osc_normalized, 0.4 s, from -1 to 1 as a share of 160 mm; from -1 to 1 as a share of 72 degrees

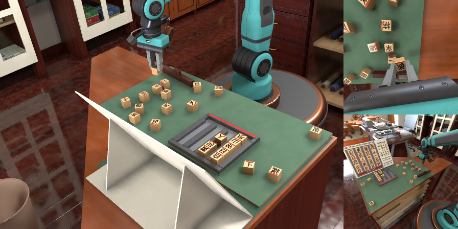R 534 29 800, 1 -1 -100, 41 -91 1, 25. Camera 1037 1113 1430, -37 -73 -58, -86 51 -9

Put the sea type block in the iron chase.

[0.000, 0.492, 0.012, 0.003, 0.003, 0.450, 1.00]
